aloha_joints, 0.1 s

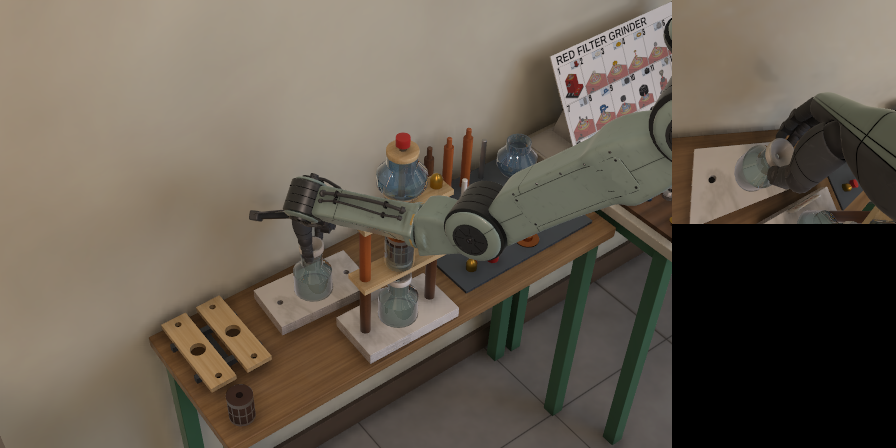R joints -14 36 43 -37 -68 77, 753 61 152, 0 0 -100, 61 -79 0, 42, tips 19 25 149, 31 85 150, 8 86 150, -13 51 67. Torso joints 770. Base. Camera -292 994 1509, 53 -51 -68, -71 -71 -2
[-0.247, 0.634, 0.757, -0.643, -1.180, 1.347, 0.36, 0.019, 0.025, 0.149, 0.031, 0.085, 0.150, 0.008, 0.086, 0.150, -0.013, 0.051, 0.067, 0.770, 0.000, 0.000, 0.000]

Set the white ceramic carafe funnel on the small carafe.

[-0.247, 0.641, 0.728, -0.649, -1.162, 1.363, 0.23, 0.020, 0.039, 0.146, 0.030, 0.078, 0.148, 0.008, 0.080, 0.148, -0.013, 0.050, 0.067, 0.770, 0.000, 0.000, 0.000]
